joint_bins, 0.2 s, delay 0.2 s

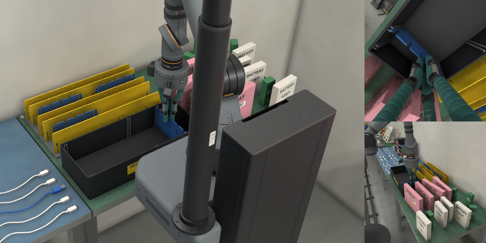R joints 36 -24 39 136 4 5 -19, 443 -146 73, 0 1 -100, 0 100 1, 7. Torso joints 827. Base. Camera -621 689 1187, 59 -49 -64, -60 -80 6

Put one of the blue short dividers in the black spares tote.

129 127 128 128 129 128 128 35 128 128 128 128
